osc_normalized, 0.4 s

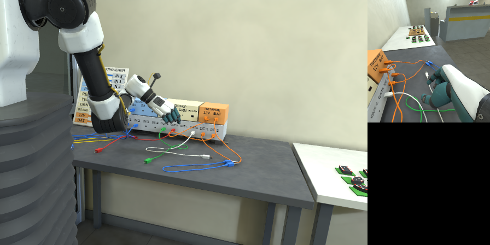R 456 -467 147, 41 -46 -79, -75 -66 0, 16, tips 15 25 125, 15 69 126, 6 43 74, -10 40 66, -22 39 59. Base. Camera -641 -385 395, 97 -11 -23, -10 -99 6

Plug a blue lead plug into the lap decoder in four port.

[0.037, -0.008, -0.023, 0.001, 0.004, 0.000, 0.66, 0.000, 0.000, 0.000, 0.000, 0.000, 0.000, 0.000, 0.000, 0.000, 0.000, 0.000, 0.000, 0.000, 0.000, 0.000, -0.024, 0.014, -0.026]
